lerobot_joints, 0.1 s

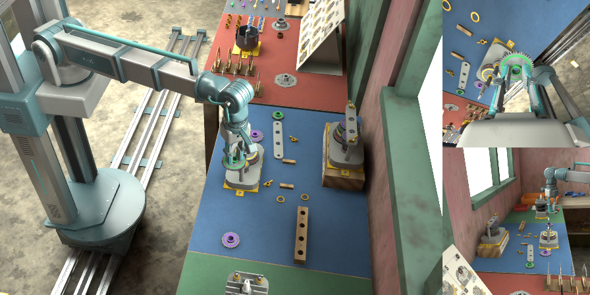R joints 25 97 117 117 0 -97 27, 673 -293 177, 0 0 -100, -78 -62 0, 22. Torso joints 628. Camera 788 -1183 1134, -12 69 -72, 99 17 0
{"j1.pos": 25.2, "j2.pos": 97.2, "j3.pos": 117.0, "j4.pos": 117.0, "j5.pos": -0.1, "j6.pos": -97.2, "j7.pos": 26.5, "grip.pos": 23, "t1.pos": 628.2}

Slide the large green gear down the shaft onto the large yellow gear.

{"j1.pos": 19.6, "j2.pos": 98.1, "j3.pos": 109.7, "j4.pos": 109.7, "j5.pos": 0.0, "j6.pos": -98.2, "j7.pos": 30.0, "grip.pos": 9, "t1.pos": 628.2}
